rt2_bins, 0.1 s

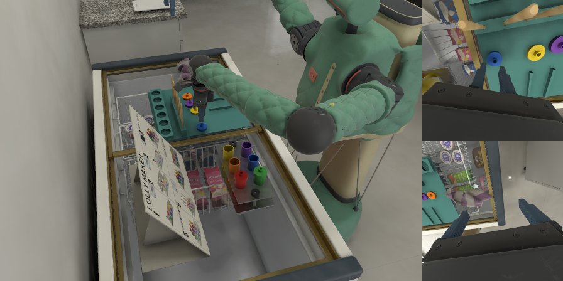R 632 -556 273, 0 0 -100, 0 -100 0, 110. L 659 8 73, 0 1 -100, -44 -90 0, 28. Base. Camera 967 1026 906, -24 -70 -67, -95 32 0

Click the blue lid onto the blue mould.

0 128 128 128 128 128 128 0 128 127 126 128 128 128 190 128 128 128
